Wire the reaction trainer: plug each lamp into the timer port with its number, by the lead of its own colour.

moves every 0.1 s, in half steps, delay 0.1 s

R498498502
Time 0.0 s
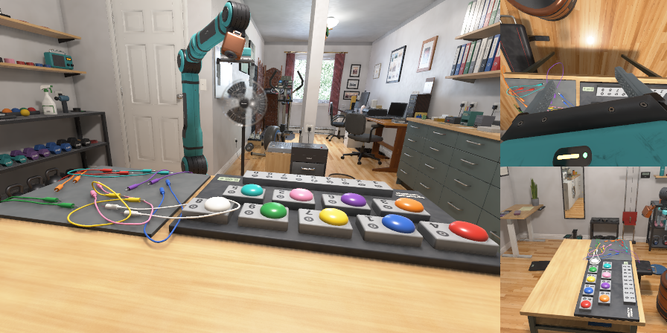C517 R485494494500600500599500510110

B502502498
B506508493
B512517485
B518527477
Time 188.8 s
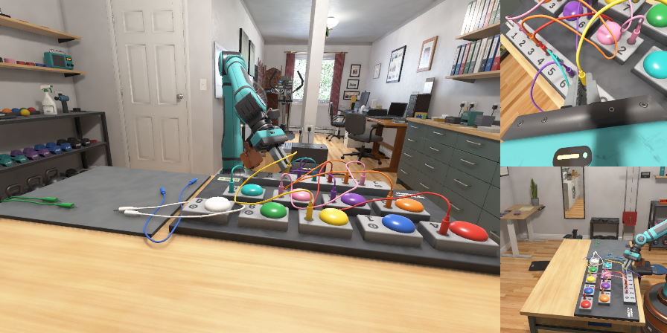C517 R529554422549570448427500432010

R498508504
R496504506
R492502508
R490502512
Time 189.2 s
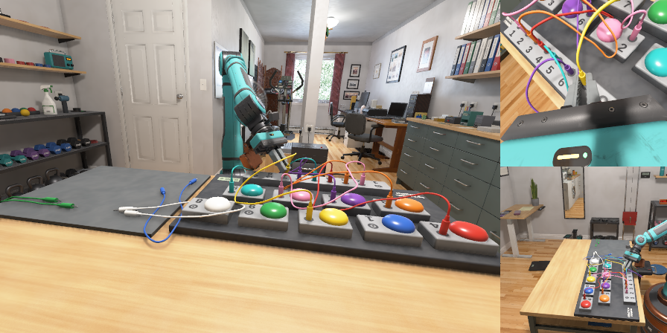C517 R529555422549569447427500432010

R488502514
hold
hold
hold
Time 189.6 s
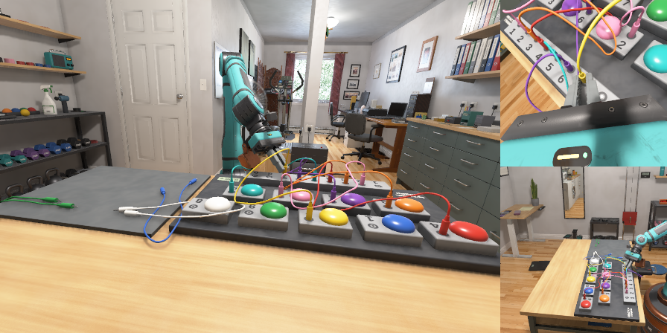C517 R528555423549569447427500432010

hold
hold
R498508504
R498514504
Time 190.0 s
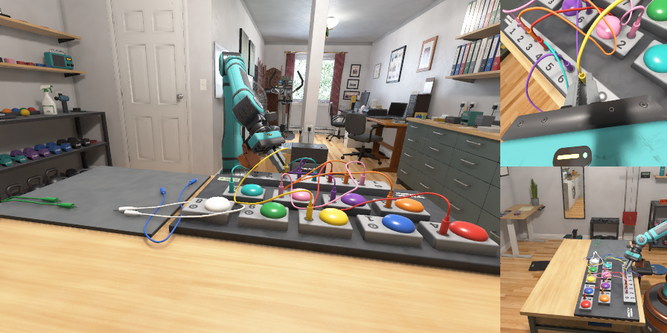C517 R528556423549569447427500432010

R498520504
R500522504
R500524502
R500526502
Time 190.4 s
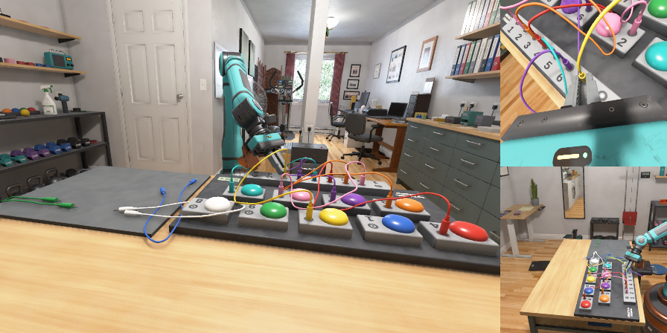C517 R528558423549569447427500432011

hold
hold
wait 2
R500506502
R500498502
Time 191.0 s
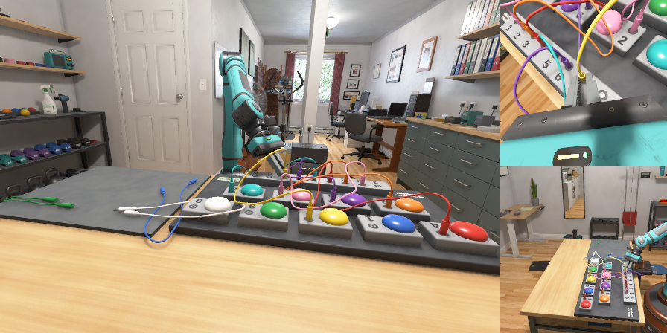C517 R527558423550568446427500432010

R500496504
hold
hold
hold
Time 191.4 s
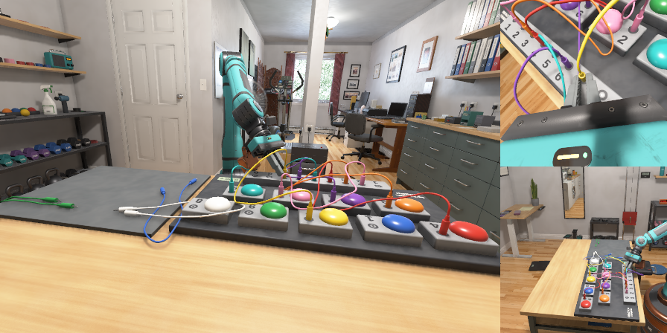C517 R527558423549570447427500432010

R500496502500500500514
R500496504
R494490508
R488480514
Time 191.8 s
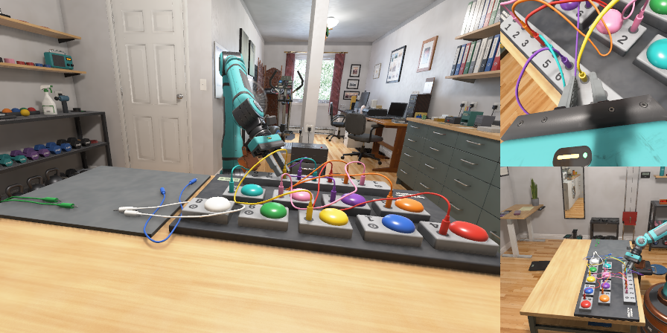C517 R527558424549570447427500432024

R481452521
R477424525502498500500
R479390517504496504500
R476370503510494510500
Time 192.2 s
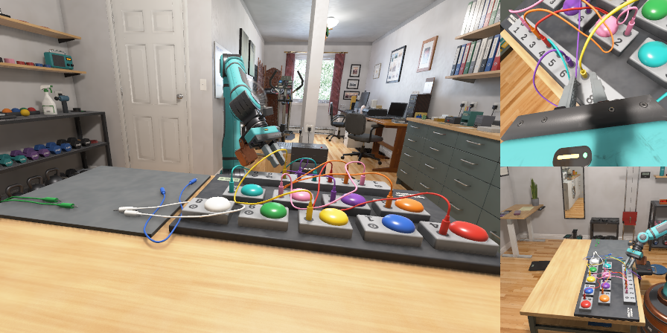C517 R524548427549570449428500431024

R449378476519492517500
R416404451525488527500
R388444431533484535500
R374474422537480543500
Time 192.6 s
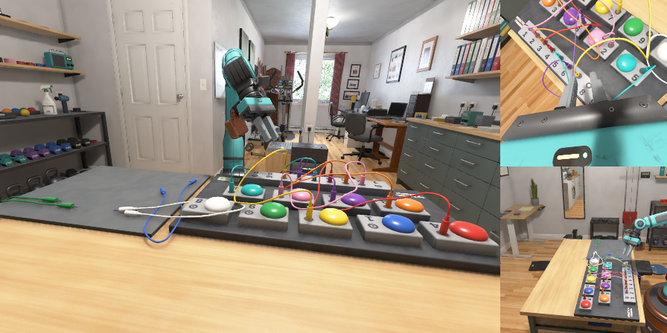C517 R512530421542582461432500427024

R367494420540478549500
R365502420542476553500
R365504420542474557500
R365504420540474561500
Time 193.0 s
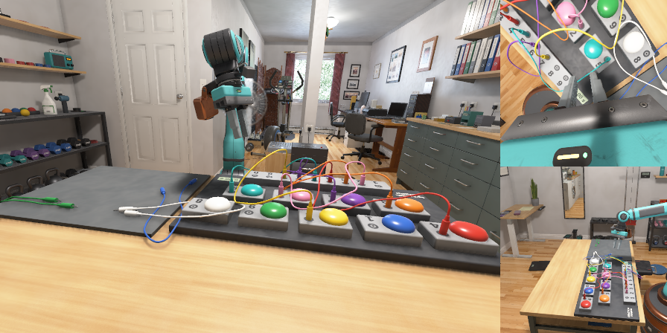C517 R490529408519597487443500418024

R365506420538474563500
R366504422536474567500
R366504422534474567500
R363506420530474567500
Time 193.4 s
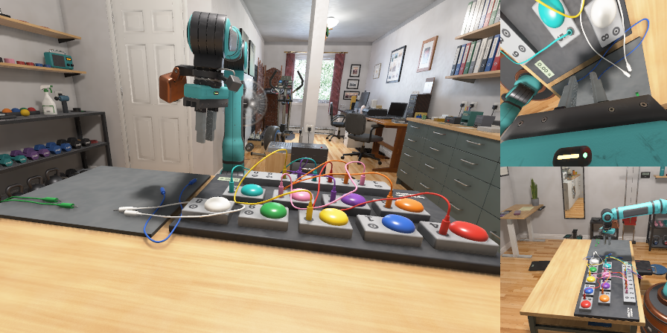C517 R467530394483598509456500410024

R363514418528474565500
R365528420524476563500
R380558428520478559500
R398588439516480552500
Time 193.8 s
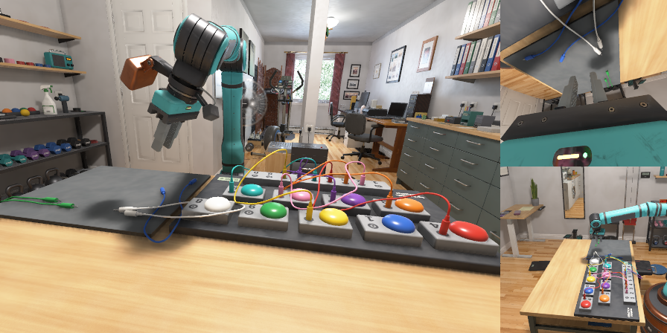C517 R445534381448583518469501405024

R429604458511484540500
R455602473507488530500
R478580489503492518500
R488556496
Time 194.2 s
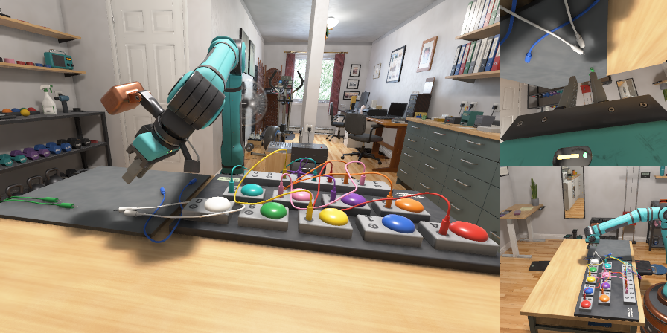C517 R435551375431570518476500403024

R494530500
hold
hold
hold
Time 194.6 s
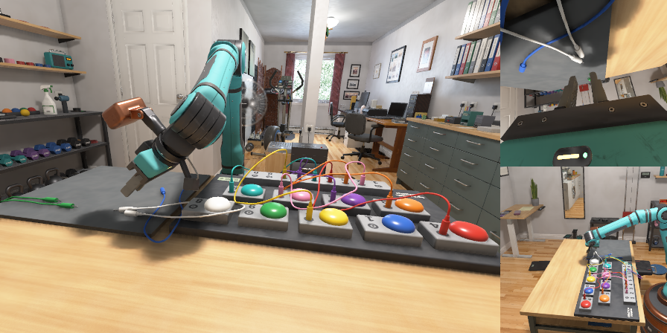C517 R435555375430570517477500403024

hold
hold
hold
R498498502
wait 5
R496510504
R496528504
R494552504
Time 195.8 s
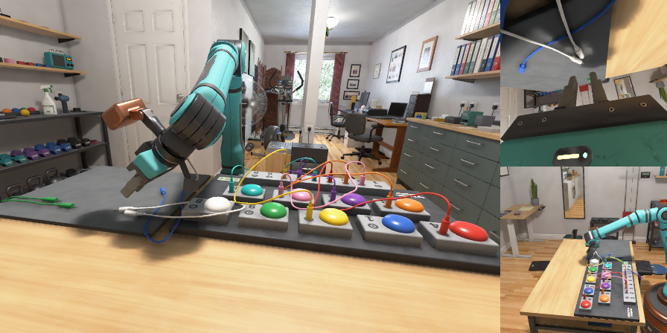C517 R434557375430570517477500403024

R496564504
R496560504
R498546504
R500524502
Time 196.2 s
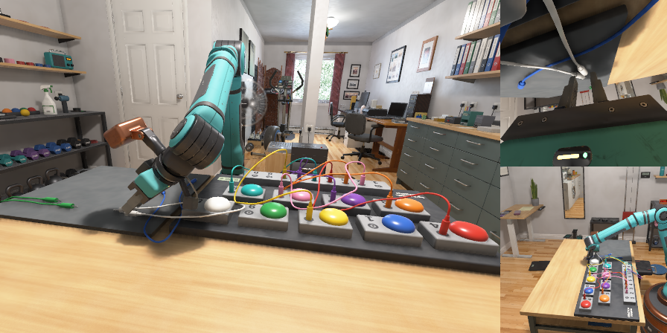C517 R434567375430569517477500403024

R500510502
hold
hold
R498498502500502500475
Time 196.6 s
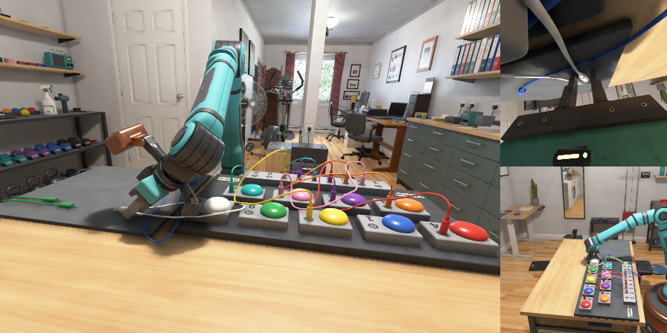C517 R434568375430569517477500403024

hold
hold
hold
hold
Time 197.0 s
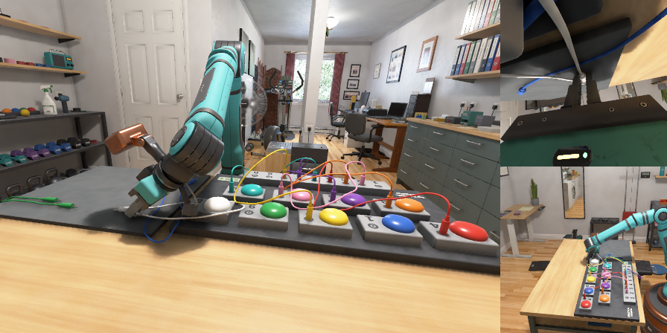C517 R434568375430569518476500403010

hold
R504486502
R510472502500498496500
R518452501495490482500
R526440501493482460500
R532438501490470432500
